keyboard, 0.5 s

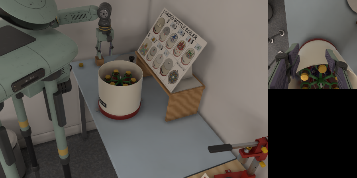R -112 808 1305, 0 100 0, 91 0 41, 54. Base. Camera 1810, 4 63 78, 100 -6 0

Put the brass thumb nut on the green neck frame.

> a56 f41 w76 q20
